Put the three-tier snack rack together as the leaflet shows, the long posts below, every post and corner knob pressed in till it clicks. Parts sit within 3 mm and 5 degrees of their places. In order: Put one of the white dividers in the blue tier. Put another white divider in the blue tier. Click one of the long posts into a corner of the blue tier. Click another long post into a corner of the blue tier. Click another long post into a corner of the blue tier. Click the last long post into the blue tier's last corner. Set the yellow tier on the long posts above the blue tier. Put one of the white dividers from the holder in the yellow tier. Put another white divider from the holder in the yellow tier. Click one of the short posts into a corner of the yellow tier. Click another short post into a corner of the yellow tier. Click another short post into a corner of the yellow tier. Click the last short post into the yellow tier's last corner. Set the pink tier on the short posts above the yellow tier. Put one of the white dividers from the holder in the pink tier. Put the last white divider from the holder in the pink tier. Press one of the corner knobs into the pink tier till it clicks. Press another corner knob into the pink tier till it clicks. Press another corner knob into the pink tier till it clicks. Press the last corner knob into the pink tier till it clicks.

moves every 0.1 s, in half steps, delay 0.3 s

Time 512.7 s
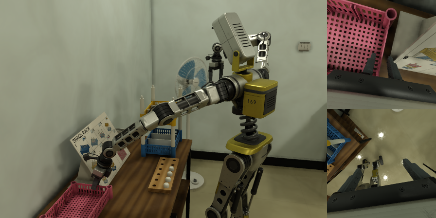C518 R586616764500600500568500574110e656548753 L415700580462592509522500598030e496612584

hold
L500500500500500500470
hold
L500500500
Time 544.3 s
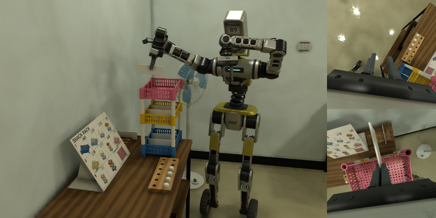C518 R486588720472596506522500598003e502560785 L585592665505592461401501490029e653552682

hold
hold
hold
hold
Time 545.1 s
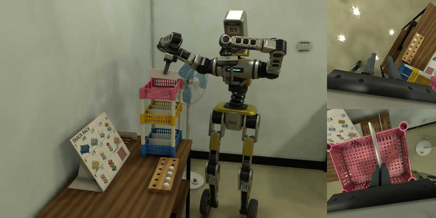C518 R501593719472596506522500598003e502559784 L585592665505592461401501490029e653552682

R506520498
R504522499499500496500
R500530500496500485500
R496540501496500482500
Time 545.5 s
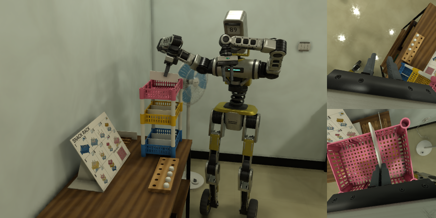C518 R502598719472596506522500598003e501560784 L585592665505592461401501490029e653552682

R496550501
R500548500
R500536500
R500520500
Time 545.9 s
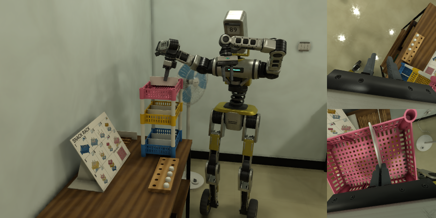C518 R501607719481598504522500598003e499566786 L584592665505592461401501490029e653552682

hold
hold
R500500500
hold
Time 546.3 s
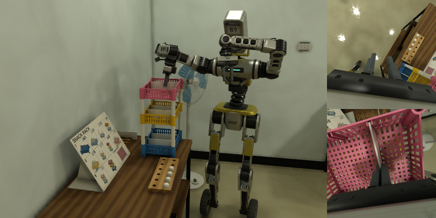C518 R502612719480598504522500598003e498568786 L585592665505592461401501490029e653552682

R500500500500500500524
hold
hold
R500498500
R500480500
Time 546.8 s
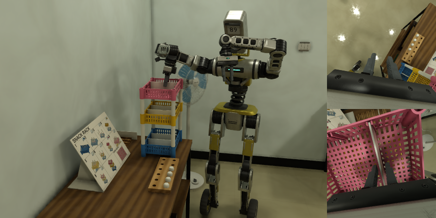C518 R502612719480598504522500598027e498568786 L585592665505592461401501490029e653552682

R500448500e510476497
R479434506e511476504
R442442517e504492515
R413464528e496508521
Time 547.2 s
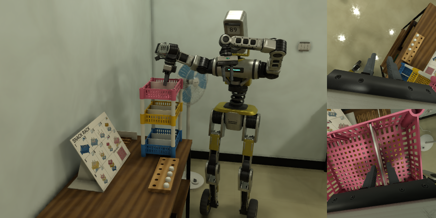C518 R501607719480598504522500598027e499565786 L584592665505592461401501490029e653552682

R399484530e493516521
R398500529e494520518
R399510530e494520515
R401520532e493520511
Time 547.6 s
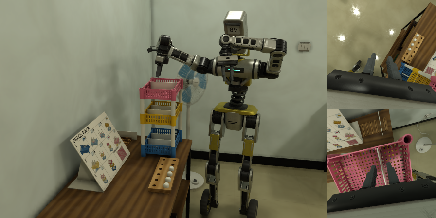C518 R485598724481598504522500598027e499566790 L584592665505592461401501490029e653552682

R402526533e493518508
R406536535
R413546535
R423564532
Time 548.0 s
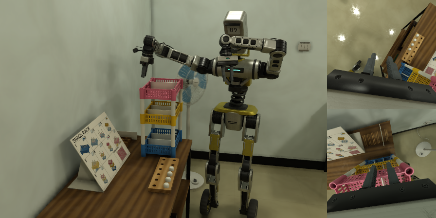C518 R463601731481598505522500598027e497570793 L585592665505592461401501490029e653552682

R432578527
R446588522
R458594518
R467600513
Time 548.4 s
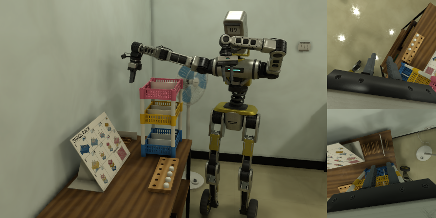C518 R446614738481598505522500598027e496576794 L585592665505592461401501490029e653552682

R475602510e492538499
R482604506
R485604504
R490604503
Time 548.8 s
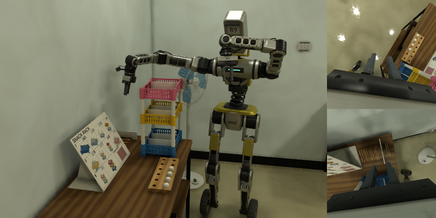C518 R438636741481598505522499598027e494584795 L585592665505592461401501490029e653552682

R493604501
R496604498
R498604497
R500606497
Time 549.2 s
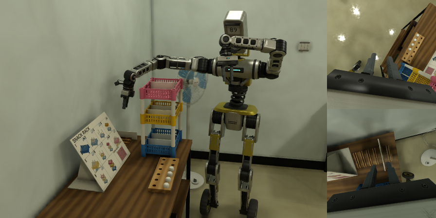C518 R435660742480598505522499598027e493590792 L585592665505592461401501490029e653552682

R502604496
R502580499
R502536499
hold
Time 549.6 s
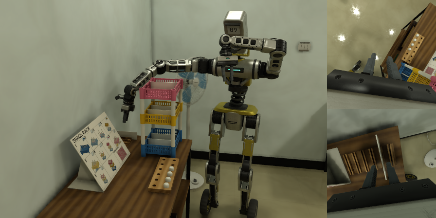C518 R435683742480598505522500598027e493598784 L585592665505592461401501490029e653552682

R500498500500502500500
hold
hold
R500522500
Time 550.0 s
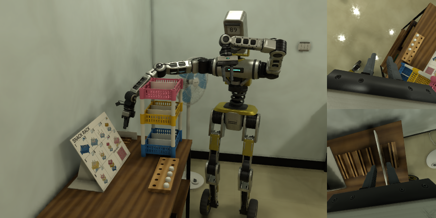C518 R436688742480598505523500597027e493600782 L585592665505592461401501490029e653552682

R500544500499500498500
R500552500
R500548500
R500532500
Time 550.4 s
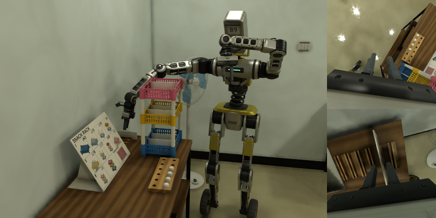C518 R436693742481598505523500597027e494603779 L585592665505592461401501490029e653552682

R499516498
R499506498
hold
hold
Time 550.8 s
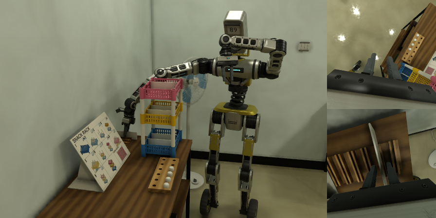C518 R435700742481598504523500597027e495608776 L585592665505592461401501490029e653552682

R500500500500500500473
hold
hold
hold
R500496500
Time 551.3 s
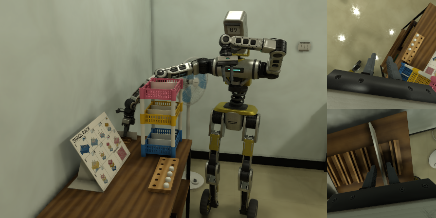C518 R435701741481598504523500597005e495609775 L585592665505592461401501490029e653552682

R500474500
R500448500
R500422503
R502404506501500502500
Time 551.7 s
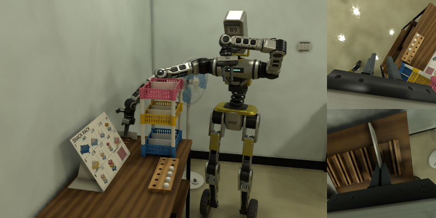C518 R435700741481598504523500597003e495607777 L585592665505592461401501490029e653552682

R502396506
R502394503501500502500
R504394502
R504396502501500502500
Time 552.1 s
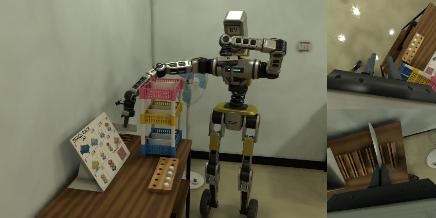C518 R436681742480598504523500597003e493596787 L585592665505592461401501490029e653552682

R504396499
R506396498
R508396494501500502500e503476508
R509396493e504470502
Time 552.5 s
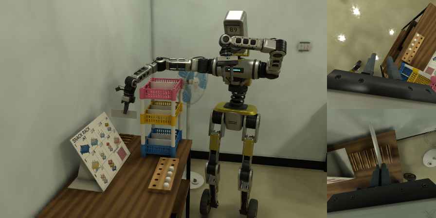C518 R436658743479598505523500597003e494590795 L585592665505592461401501490029e653552682

R511396489
R512398486501500502500
R514400482
R518400478501500502500
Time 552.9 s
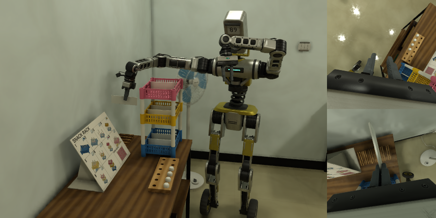C518 R438634741478597505523500597003e494585795 L585592665505592461401501490029e653552682

R525402470
R530406464501500502500
R537414456
R545424447501500502500
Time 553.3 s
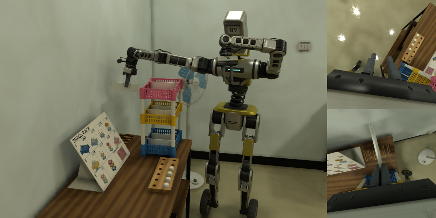C518 R442612737477597505523500597003e495577790 L585592665505592461401501490029e653552682

R554438440e520458454
R564452435500498503500e518464458
R574466435e517470464
R580478437e520468467
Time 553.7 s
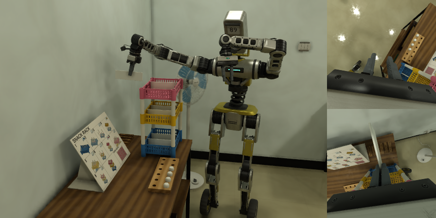C518 R451594726476597506522500597003e498568779 L585592665505592461401501490029e653552682

R584488442501500502500e521470471
R588498447e522470476
R592508451e518478481
R594518457500500500500e512488480
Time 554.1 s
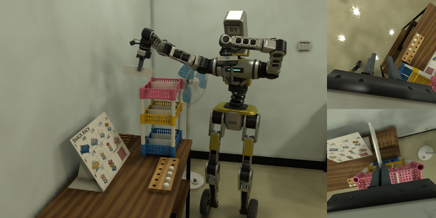C518 R468587712474596506522500598003e503561772 L585592665505592461401501490029e653552682

R592530461e510496480
R583536466500500500500
R551524481
hold
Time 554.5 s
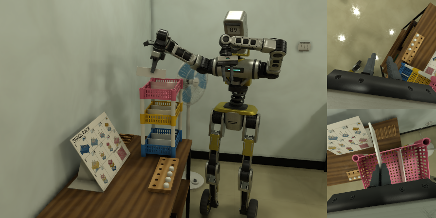C518 R488589702473596506522500598003e506557767 L585592665505592461401501490029e653552682

R500500500
hold
R500502500
R500514500
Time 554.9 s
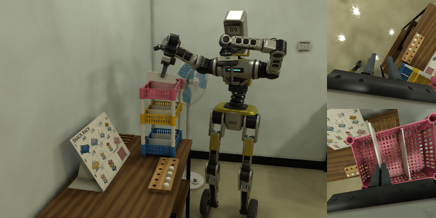C518 R497594698473596506522500598003e506557765 L585592665505592461401501490029e653552682

R500524500498500501500
R502524499
R504518499
R502524499498500491500
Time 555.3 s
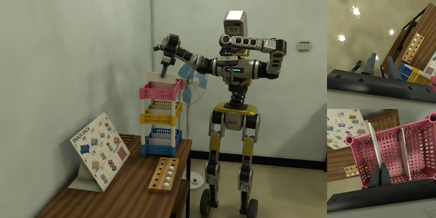C518 R497596698473596506522500598003e506559765 L585592665505592461401501490029e653552682

R496534501496500482500
R494546502497500487500
R497552500
R500544500
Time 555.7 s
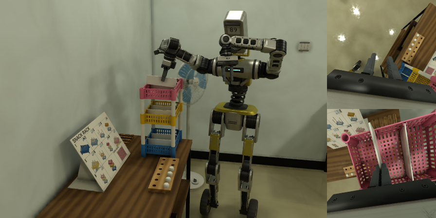C518 R497601698477597505522500598003e504562766 L585592665505592461401501490029e653552682

R500528500
R500512500
R500504500
hold
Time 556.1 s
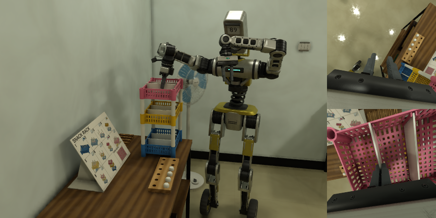C518 R497611698480598504522500598003e501566767 L585592665505592461401501490029e653552682

hold
R500500500500500500524
hold
R500498500
hold
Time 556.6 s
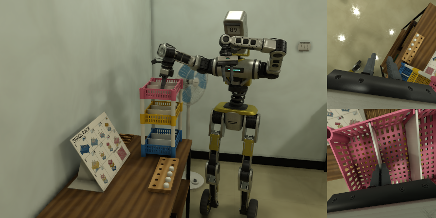C518 R497612698480598504522500598003e501566767 L585592665505592461401501490029e653552682

R500480500
R500448500
R506422505e517466499
R515412513e520460502
